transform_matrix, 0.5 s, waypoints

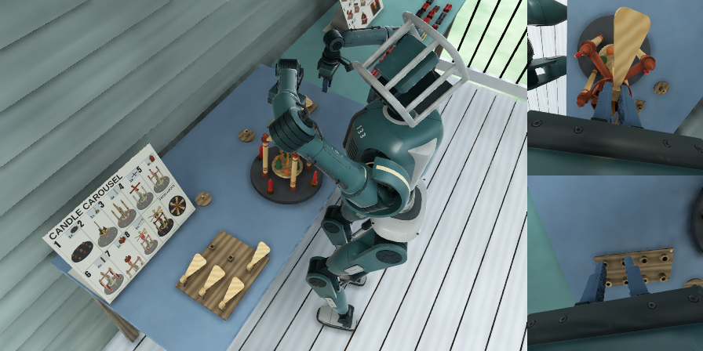R 297 -382 183, 0 0 -100, 15 99 0, 28. L 361 -11 310, -1 -4 -100, 97 -24 0, 11. Base. Camera 120 934 1249, 20 -59 -78, -95 -32 0
right matrix: -0.989 0.146 -0.002 0.297 0.146 0.989 -0.003 -0.382 0.001 -0.003 -1.000 0.183; gripper: 0.028
left matrix: 0.245 0.970 -0.005 0.361 0.969 -0.245 -0.035 -0.011 -0.036 0.003 -0.999 0.310; gripper: 0.011
base: 0.000 0.000 0.000

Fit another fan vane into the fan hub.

right matrix: -0.989 0.146 -0.002 0.297 0.146 0.989 -0.003 -0.382 0.001 -0.003 -1.000 0.182
left matrix: 0.244 0.970 -0.006 0.362 0.969 -0.244 -0.034 -0.010 -0.035 0.002 -0.999 0.308; gripper: 0.026
